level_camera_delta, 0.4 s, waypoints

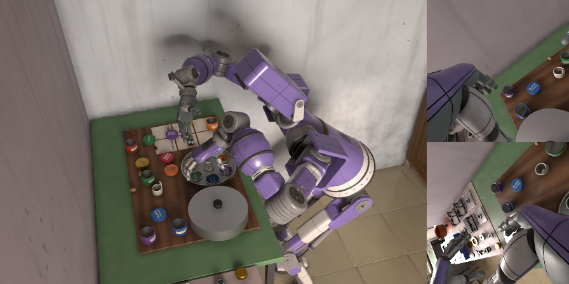R -124 1052 1265, 42 -2 -91, -46 86 -23, 96, tips 15 -12 123, 21 106 124, 4 106 125, -13 107 122. L -80 1101 1098, 0 100 0, 98 0 18, 96, tips 15 12 123, 21 -106 124, 4 -106 125, -13 -107 122. Base. Camera 1396, -3 67 75, 100 5 0

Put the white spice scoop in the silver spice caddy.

R435484465459536377500t500500500r500500500 L500500500 B500500500
